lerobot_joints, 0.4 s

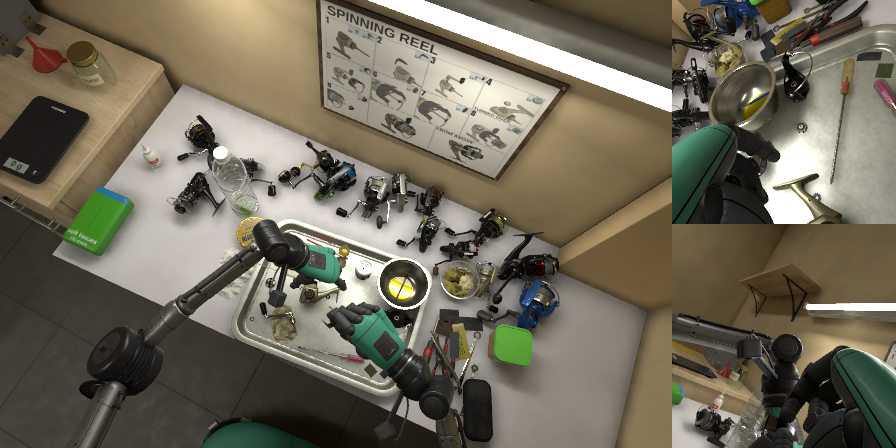R joints 38 43 -29 110 114 -36 -48, 517 -31 226, 22 77 -60, 33 52 79, 0, tips 17 35 106, 19 55 108, 7 44 66, -10 42 58, -22 41 53. L joints 72 17 -50 66 74 -81 -34, 595 31 88, -13 7 -99, -32 94 11, 67, tips 15 9 124, 15 -102 124, 7 -44 74, -10 -40 66, -22 -39 59. Torso joints 200. Base. Camera 399 -78 1039, 34 12 -93, 35 -94 0
{"right_j1.pos": 37.9, "right_j2.pos": 43.3, "right_j3.pos": -28.9, "right_j4.pos": 110.3, "right_j5.pos": 114.0, "right_j6.pos": -36.4, "right_j7.pos": -47.5, "right_grip.pos": 0, "right_thumb_x.pos": 17.1, "right_thumb_y.pos": 35.0, "right_thumb_z.pos": 106.1, "right_index_x.pos": 18.6, "right_index_y.pos": 55.3, "right_index_z.pos": 108.1, "right_middle_x.pos": 6.7, "right_middle_y.pos": 44.0, "right_middle_z.pos": 65.9, "right_ring_x.pos": -10.4, "right_ring_y.pos": 41.6, "right_ring_z.pos": 58.4, "right_little_x.pos": -21.7, "right_little_y.pos": 41.0, "right_little_z.pos": 52.8, "left_j1.pos": 71.9, "left_j2.pos": 17.1, "left_j3.pos": -50.5, "left_j4.pos": 66.0, "left_j5.pos": 73.8, "left_j6.pos": -80.9, "left_j7.pos": -33.6, "left_grip.pos": 70, "left_thumb_x.pos": 15.1, "left_thumb_y.pos": 9.0, "left_thumb_z.pos": 124.0, "left_index_x.pos": 15.0, "left_index_y.pos": -102.2, "left_index_z.pos": 124.5, "left_middle_x.pos": 6.5, "left_middle_y.pos": -43.8, "left_middle_z.pos": 74.3, "left_ring_x.pos": -9.8, "left_ring_y.pos": -40.2, "left_ring_z.pos": 66.1, "left_little_x.pos": -21.5, "left_little_y.pos": -38.9, "left_little_z.pos": 59.3, "t1.pos": 199.9, "forward.pos": 0.0, "left.pos": 0.0, "turn_left.pos": 0.0}

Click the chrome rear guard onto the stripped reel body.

{"right_j1.pos": 37.8, "right_j2.pos": 43.5, "right_j3.pos": -29.0, "right_j4.pos": 110.4, "right_j5.pos": 114.3, "right_j6.pos": -36.2, "right_j7.pos": -47.7, "right_grip.pos": 0, "right_thumb_x.pos": 19.1, "right_thumb_y.pos": 39.0, "right_thumb_z.pos": 104.1, "right_index_x.pos": 18.8, "right_index_y.pos": 52.2, "right_index_z.pos": 106.8, "right_middle_x.pos": 6.7, "right_middle_y.pos": 44.1, "right_middle_z.pos": 65.9, "right_ring_x.pos": -10.6, "right_ring_y.pos": 41.8, "right_ring_z.pos": 58.3, "right_little_x.pos": -21.1, "right_little_y.pos": 40.2, "right_little_z.pos": 53.4, "left_j1.pos": 73.5, "left_j2.pos": 13.4, "left_j3.pos": -51.4, "left_j4.pos": 58.3, "left_j5.pos": 75.3, "left_j6.pos": -82.1, "left_j7.pos": -41.7, "left_grip.pos": 70, "left_thumb_x.pos": 15.1, "left_thumb_y.pos": 9.2, "left_thumb_z.pos": 124.3, "left_index_x.pos": 15.0, "left_index_y.pos": -102.4, "left_index_z.pos": 124.4, "left_middle_x.pos": 6.5, "left_middle_y.pos": -43.8, "left_middle_z.pos": 73.7, "left_ring_x.pos": -9.8, "left_ring_y.pos": -39.4, "left_ring_z.pos": 65.7, "left_little_x.pos": -21.1, "left_little_y.pos": -39.2, "left_little_z.pos": 59.4, "t1.pos": 199.8, "forward.pos": 0.0, "left.pos": 0.0, "turn_left.pos": 0.0}
